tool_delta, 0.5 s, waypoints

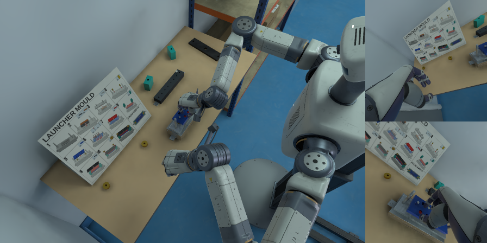R 11 929 599, -8 100 4, -85 -9 53, 8, tips 15 30 124, 15 63 126, 6 44 74, -10 40 66, -22 39 59. L -15 802 298, 1 100 0, 96 -1 -29, 23, tips 14 -28 125, 24 -65 125, 6 -66 126, -10 -40 66, -22 -39 60. Base. Camera 1045, 0 86 51, 100 0 0

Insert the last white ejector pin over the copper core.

R353624514507499500499t500500500i500500500m500500500r500500500l500500500 L500500500500500500501t500501499i500500500m500500499r500500500l500500499 B500500500
